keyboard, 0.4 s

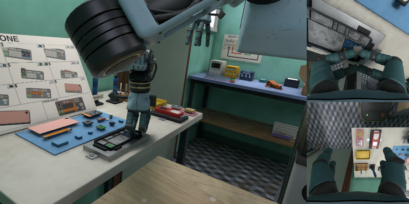R 185 -3 981, 0 100 0, -53 0 -85, 112, tips 19 -66 131, 19 66 131, -19 66 131, -19 -66 131. L -15 282 645, 6 100 -1, 13 0 99, 6, tips 19 10 109, 19 -12 110, -19 -6 107, -19 6 107. Base. Camera 1119, 3 26 96, 99 -11 0

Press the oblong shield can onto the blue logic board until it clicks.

L> a1 r2 w7 q18 x6
